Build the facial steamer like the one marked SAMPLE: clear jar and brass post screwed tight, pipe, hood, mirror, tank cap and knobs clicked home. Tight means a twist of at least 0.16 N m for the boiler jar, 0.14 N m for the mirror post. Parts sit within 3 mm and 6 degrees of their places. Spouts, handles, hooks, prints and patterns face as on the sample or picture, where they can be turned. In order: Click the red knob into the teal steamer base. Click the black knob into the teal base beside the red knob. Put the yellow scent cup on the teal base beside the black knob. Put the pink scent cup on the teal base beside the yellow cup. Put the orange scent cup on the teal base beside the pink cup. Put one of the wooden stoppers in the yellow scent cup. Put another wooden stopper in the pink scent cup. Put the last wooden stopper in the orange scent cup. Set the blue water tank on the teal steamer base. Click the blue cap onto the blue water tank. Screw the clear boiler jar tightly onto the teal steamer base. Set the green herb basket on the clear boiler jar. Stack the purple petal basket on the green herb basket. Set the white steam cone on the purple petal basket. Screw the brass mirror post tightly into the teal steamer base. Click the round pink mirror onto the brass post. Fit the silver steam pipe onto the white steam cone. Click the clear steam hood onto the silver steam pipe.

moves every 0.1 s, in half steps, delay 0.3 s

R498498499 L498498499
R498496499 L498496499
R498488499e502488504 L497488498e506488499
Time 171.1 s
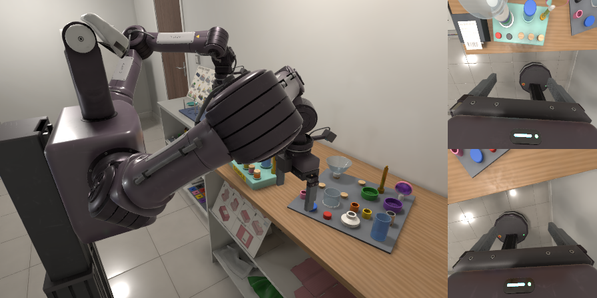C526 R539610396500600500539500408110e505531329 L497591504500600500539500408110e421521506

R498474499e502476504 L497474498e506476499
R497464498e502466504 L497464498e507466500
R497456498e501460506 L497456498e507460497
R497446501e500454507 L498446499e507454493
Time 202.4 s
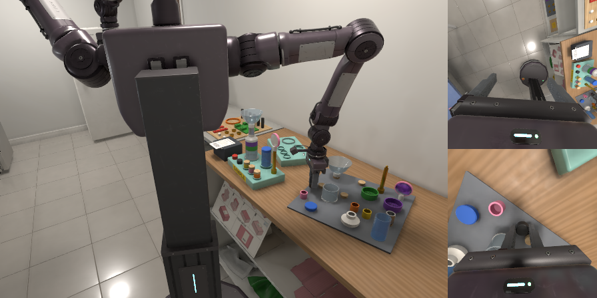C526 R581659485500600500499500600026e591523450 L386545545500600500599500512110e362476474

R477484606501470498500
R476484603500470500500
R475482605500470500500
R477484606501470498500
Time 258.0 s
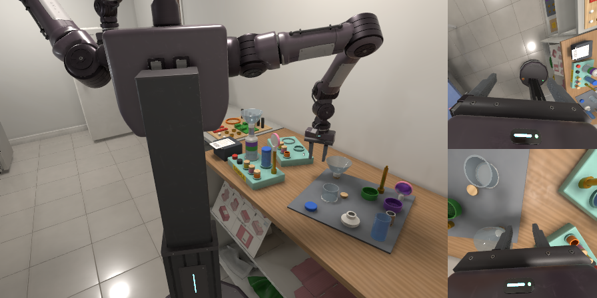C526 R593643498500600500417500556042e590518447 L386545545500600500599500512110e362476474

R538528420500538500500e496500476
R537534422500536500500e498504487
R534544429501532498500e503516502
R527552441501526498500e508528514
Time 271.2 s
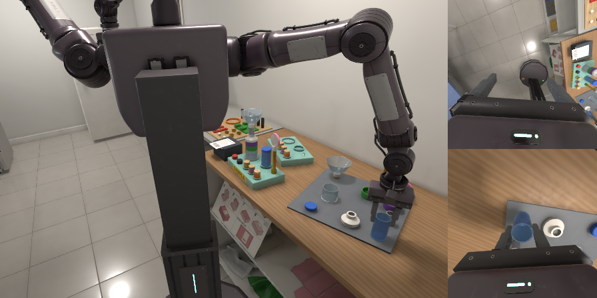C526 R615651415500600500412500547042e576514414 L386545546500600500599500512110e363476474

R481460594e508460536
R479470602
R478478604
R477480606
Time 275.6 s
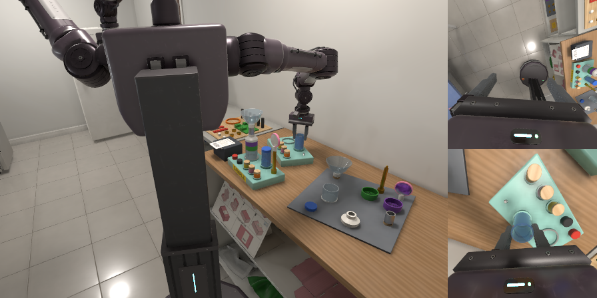C526 R587645558500600500412500547048e582544491 L386545546500600500599500512110e362475474

R498482496
R498466496
R498456496
R497454493
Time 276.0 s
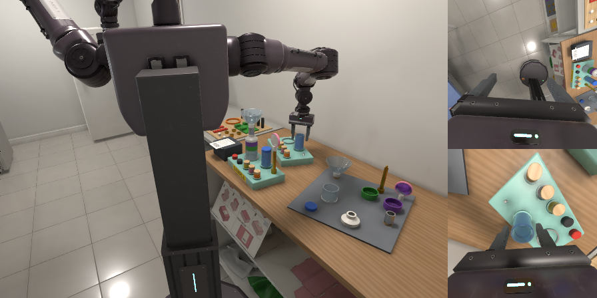C526 R587644558500600500412500547057e583543491 L386545546500600500599500512110e362475474

R494456472
R490466444
R488488417
R485508399
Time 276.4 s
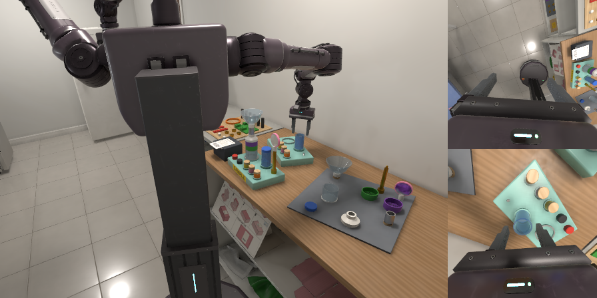C526 R587635556500600500412500547057e585539486 L386545546500600500599500512110e362475474

R484516393
R483518395
R482520397
R483520398
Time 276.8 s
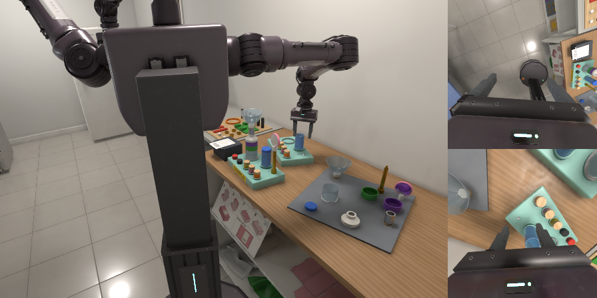C526 R584635536500600500412500548057e591531470 L386545545500600500599500512110e362475474

R484520396e499466448
R484518393e496468446
R483518395
R484518393
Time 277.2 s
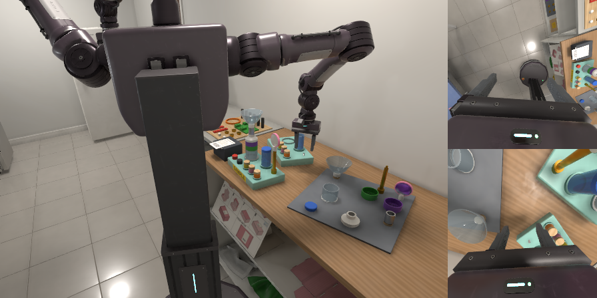C526 R581640513500600500412500547057e592522457 L386545546500600500599500512110e362475474

R484518396
R484520396
R484520396e491476473
R483520395
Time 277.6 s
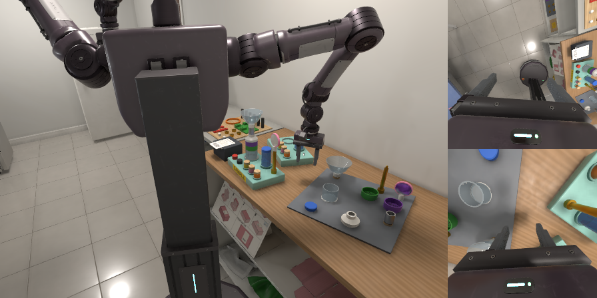C526 R577644491500600500412500547057e590514448 L386545545500600500599500512110e363476474

R483522398
R485528399
R485536413
R490542433
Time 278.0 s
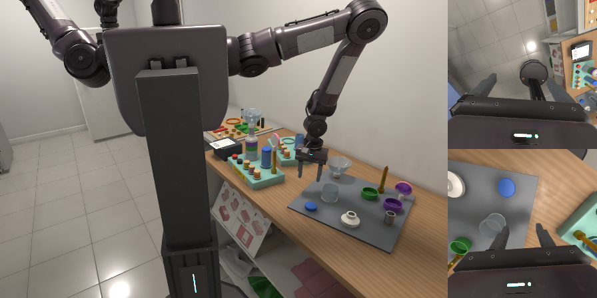C526 R574649468500600500412500547057e588509444 L386545546500600500599500512110e363476474

R493532454
R495520471e508520526
R497508486
hold
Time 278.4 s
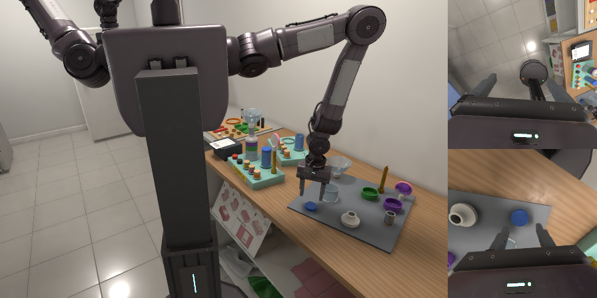C526 R572657453500600500412500547057e590514449 L386545546500600500599500512110e363476474

hold
hold
R498512499e505514519
R498524499e507528535
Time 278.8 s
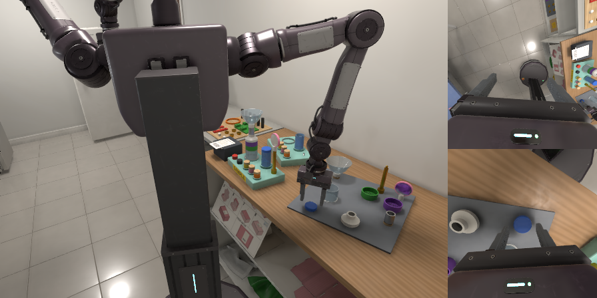C526 R572659451500600500412500547057e590515451 L386545546500600500599500512110e363476474

R498524499e505528529
R500518500e503520518
Re501512510
R498502496
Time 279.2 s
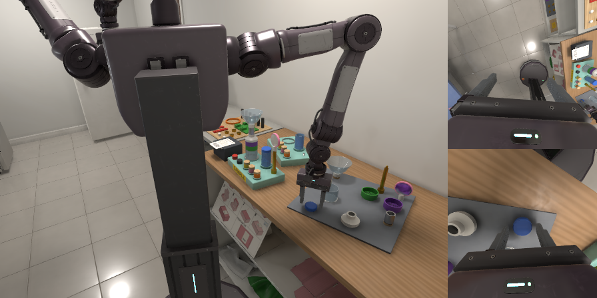C526 R572663452500600500412500547057e591520456 L386545546500600500599500512110e363475474

hold
hold
R498498499500500500460
R498498499500500500460
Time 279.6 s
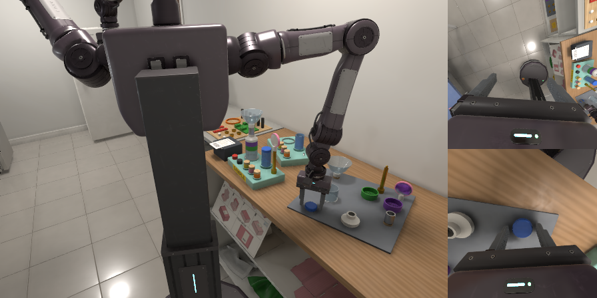C526 R572664452500600500412500547057e591521458 L386545546500600500599500512110e362475474

R498498499500500500460
hold
R499500497500500500460
R499500497500500500460
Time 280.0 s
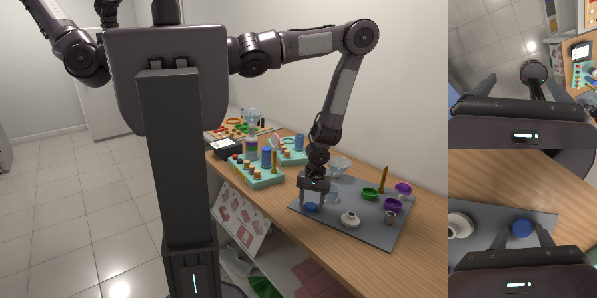C526 R572664452500600500412500547055e591521458 L386545546500600500599500512110e363475474

R499498497500500500490
R498486499500500500490
R498470503501500498490
R503456525
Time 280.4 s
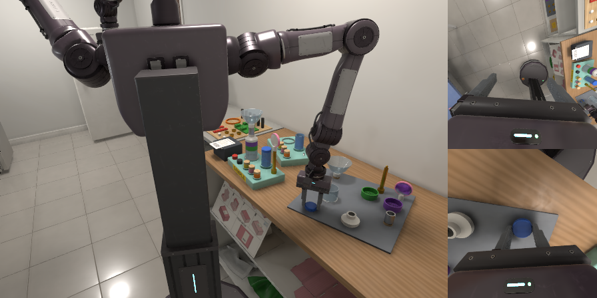C526 R572664452500600500412500547042e591521458 L386545546500600500599500512110e362475474

R506448551500500500500
R509450576
R510456593
R514464603
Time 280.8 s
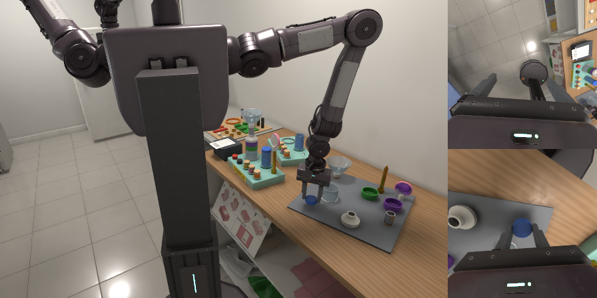C526 R573655458500600500412500547042e590512452 L386545545500600500599500512110e362475474

R514472603e503512495
R514474603
R514474603
R515474601
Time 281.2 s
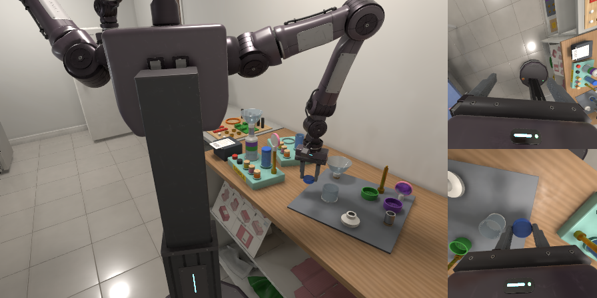C526 R576647480500600500412500547042e589509450 L386545546500600500599500512110e363476474

R514474603
R514474603
R512474602
R512474602
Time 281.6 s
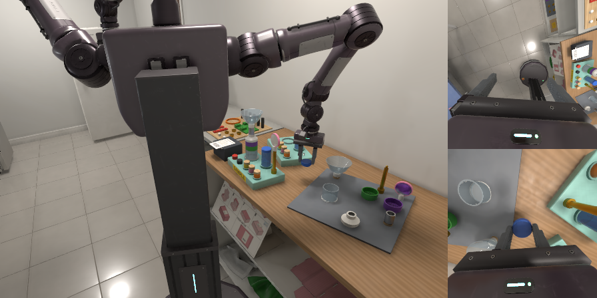C526 R579642503500600500412500547042e591516454 L386545546500600500599500512110e362476474

R513474604
R514474603
R514476603
R514482603
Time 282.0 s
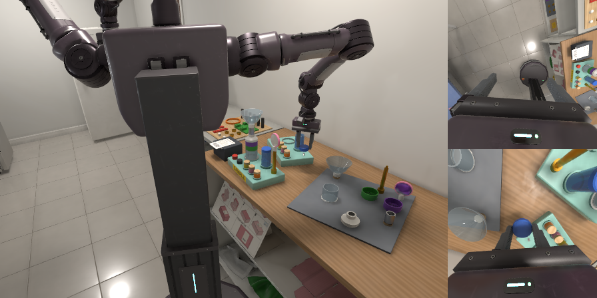C526 R583636526500600500412500548042e591526464 L386545546500600500599500512110e362476474

R512490599
R510496579
R506496555e476520554
R504496531e483512539
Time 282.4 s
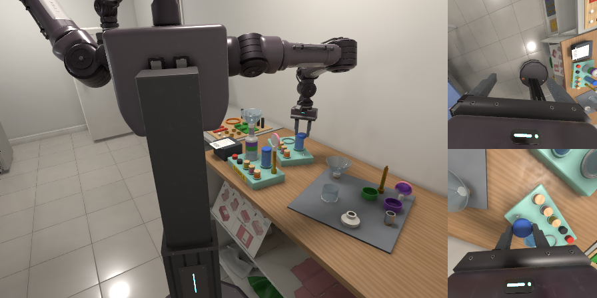C526 R586633549499600500412500548042e588538480 L386545546500600500599500512110e362476474

R503496514e489508521
R500498500
hold
hold
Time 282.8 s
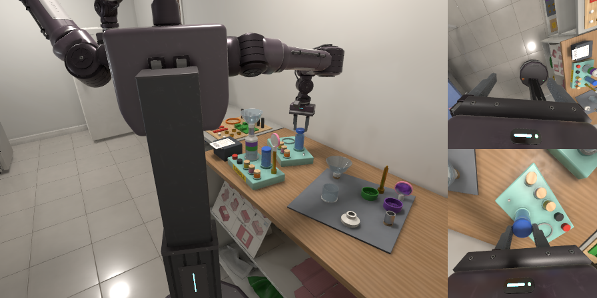C526 R587633558500600500412500547042e584542487 L386545546500600500599500512110e362475474

hold
R496506500
R496512500
R497514498
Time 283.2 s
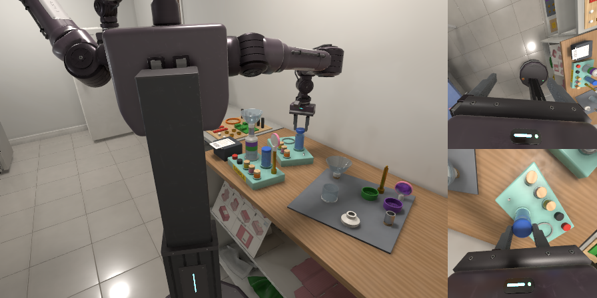C526 R587632558500600500412500547042e584542488 L386545546500600500599500512110e362475474

R498512496
R498512496
R499514497
R499508497
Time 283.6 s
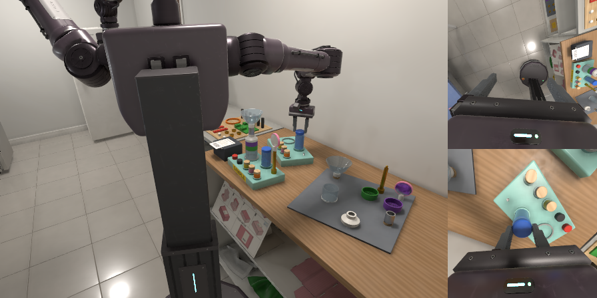C526 R587636558500600500412500547042e584543488 L386545546500600500599500512110e362475474

hold
hold
hold
R498508496
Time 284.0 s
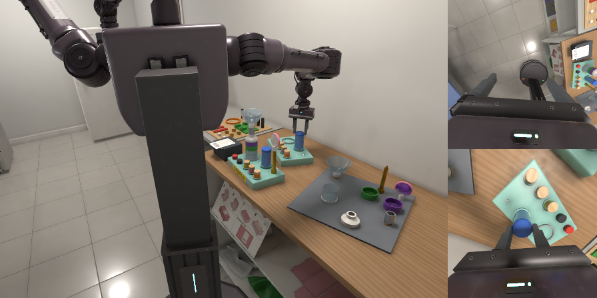C526 R587637558500600500412500548042e584543489 L386545546500600500599500512110e362475474

R498512496
R498518496
R499524497
R499526497
R498528496
hold
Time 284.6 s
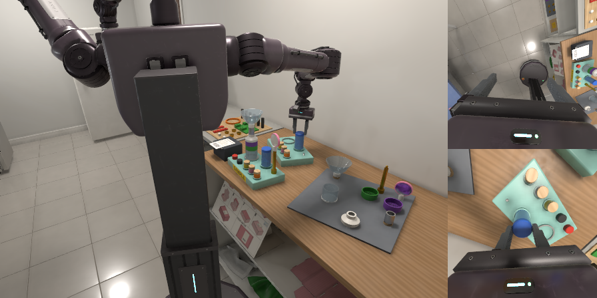C526 R587638558500600501412500548042e583544489 L386545545500600500599500512110e362475474

hold
R499516494
R499506494
R499498494
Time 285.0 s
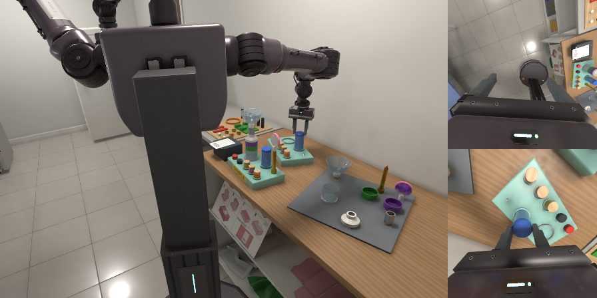C526 R587638558501600501412500548042e583544489 L385545545500600500599500512110e362475474

R499492494
hold
R498492496
hold
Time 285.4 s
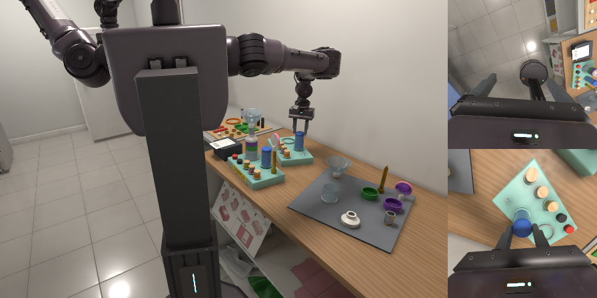C526 R587637559500600500412500548042e584543489 L386545546500600500599500512110e362475474

hold
hold
hold
hold
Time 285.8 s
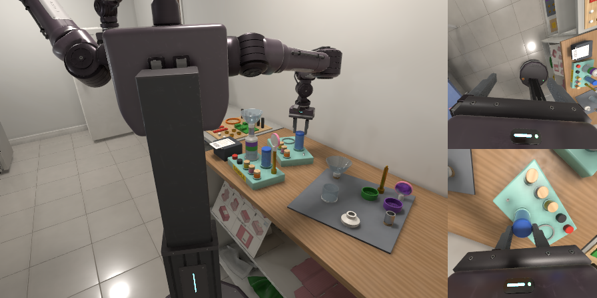C526 R587637558500600500412500548042e584543489 L386545545500600500599500512110e362475474

hold
hold
R498502496
R498506496
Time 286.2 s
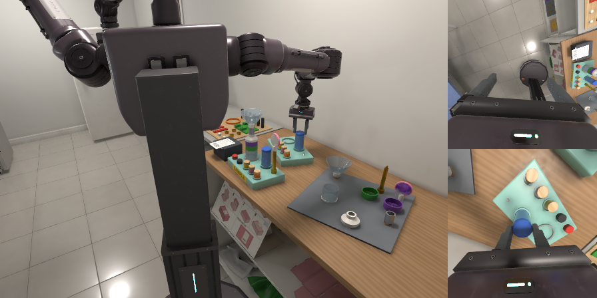C526 R587637558500600500412500547042e584543489 L386545546500600500599500512110e362475474

hold
R498500496
hold
hold
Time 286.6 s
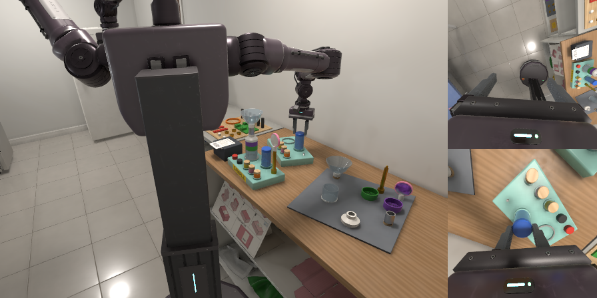C526 R587637558500600500412500548042e584543489 L386545546500600500599500512110e362475474

R498500496500500500530
hold
hold
hold
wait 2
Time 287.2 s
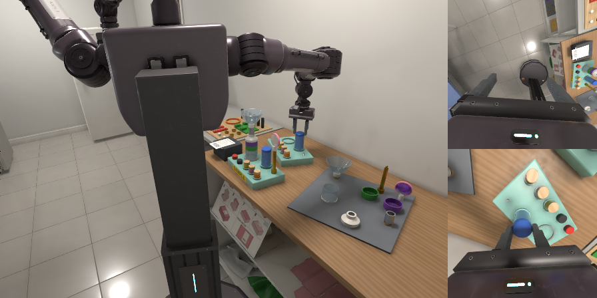C526 R587637558500600500412500548042e584543488 L386545546500600500599500512110e362475474

hold
hold
R498488499
R498470499
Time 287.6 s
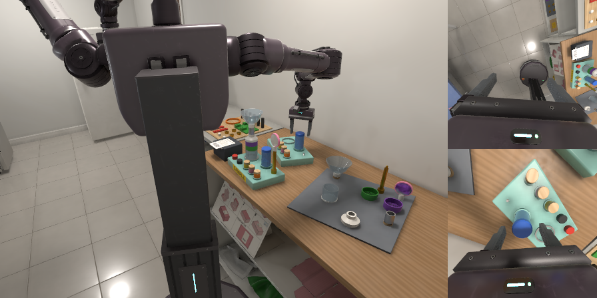C526 R587638558500600500412500548072e584543488 L386545546500600500599500512110e362475474

R499464478
R503474443500498500500
R504490413500496500500
R506504395
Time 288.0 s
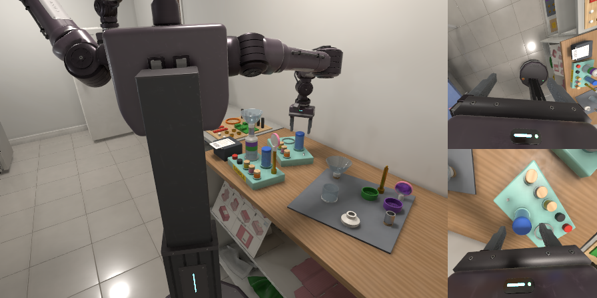C526 R587633557500600500412500548072e585541486 L386545546500600500599500512110e362475474

R507514389500498500500
R506518391500496500500
R505518393
R506518391499498502500e501454442
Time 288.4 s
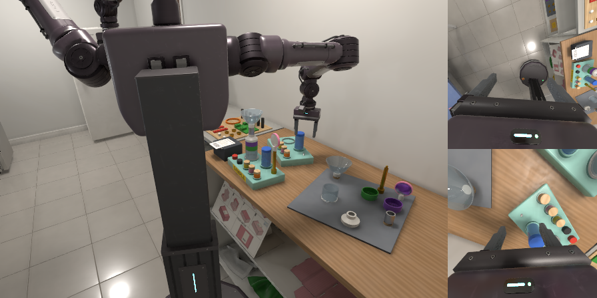C526 R589634536501600500411500546072e591530470 L386545545500600500599500512110e362475474

R506520391499498502500e497458444
R506520391502496501500e492454455
R507520389500496500500
R506522391
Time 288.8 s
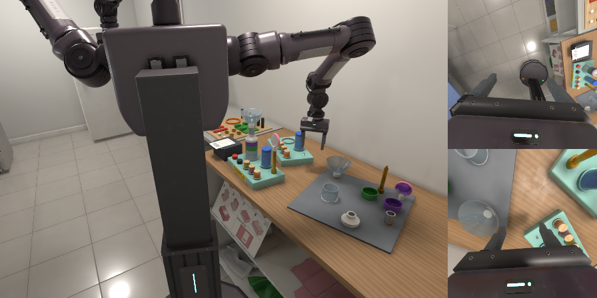C526 R590638513500600500410500544072e591519456 L386545546500600500599500512110e362475474

R505526393500498500500
R507526394500496500500
R508526399e494486487
R506526407500498500500e496492491
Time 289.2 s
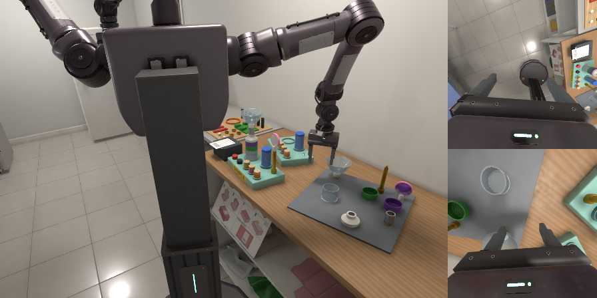C526 R592644489500600500409500542072e589510450 L386545545500600500599500512110e362475474

R503522427e499500497
R503512450
R500506474
hold
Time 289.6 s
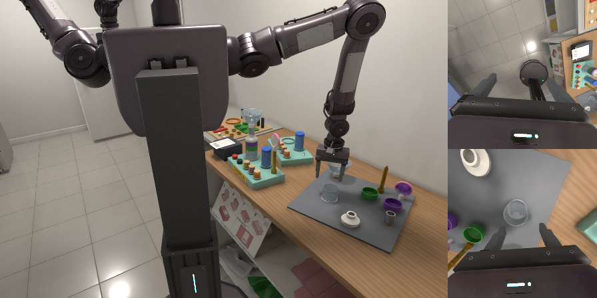C526 R594650469500600500408500540072e588508448 L386545546500600500599500512110e363476474

hold
hold
hold
R498512499
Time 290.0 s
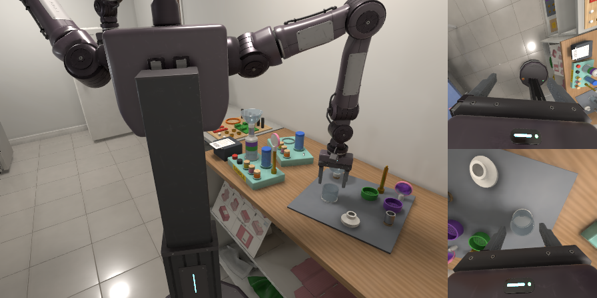C526 R594650466500600500408500540072e588508448 L386545546500600500599500512110e363476474

R498528499
R498536499
R498538499
R498532499
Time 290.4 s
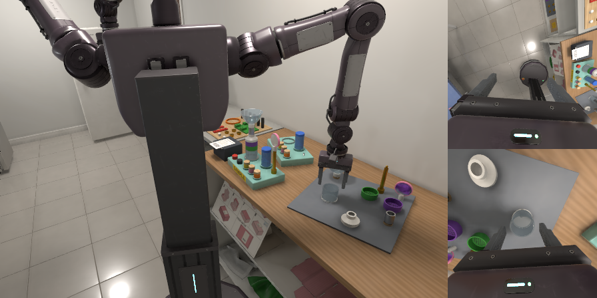C526 R594654466500600500408500540072e589510450 L386545545500600500599500512110e363476474

R499520497
R499508497
hold
hold
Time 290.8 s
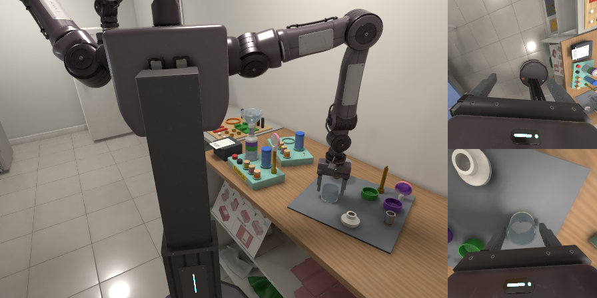C526 R594661466500600500408500540072e591516454 L386545546500600500599500512110e363476474

hold
R498500499500498500496
hold
hold
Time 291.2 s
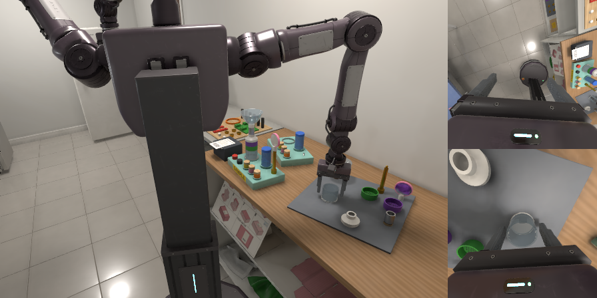C526 R594661466500600500408500540072e591517454 L386545546500600500599500512110e362476474

hold
R498498496501500498496
hold
R499498497500500500496
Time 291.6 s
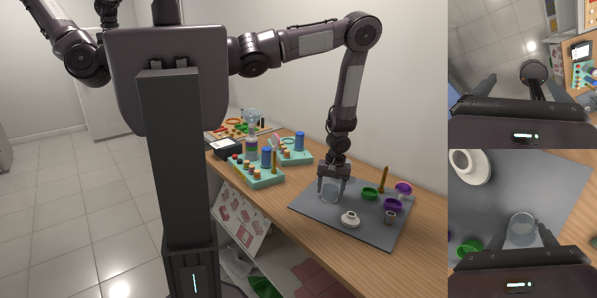C526 R594661467500600500408500539068e591517454 L386545546500600500599500512110e363476474

hold
R498498499500500500496
R498498499
R498498499500500500496
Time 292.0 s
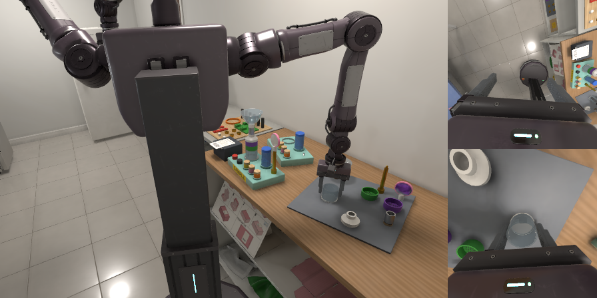C526 R594661466500600500408500539060e591517454 L386545546500600500599500512110e363476474

hold
R499496497
R499484497
R499470502
R494456525502490501500
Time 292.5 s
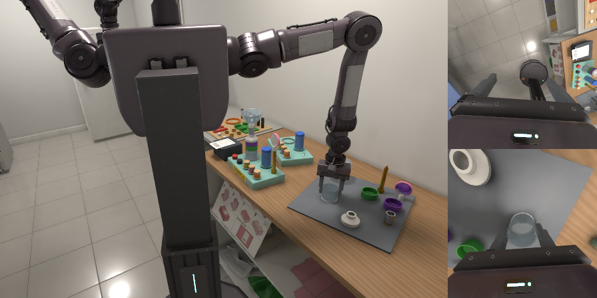C526 R594661466500600500408500539057e591517454 L386545546500600500599500512110e363476474

R489446552502478501500
R487446574500470500500e493480484
R487448589500466500500e497492493
R488452596500464500500e501502506
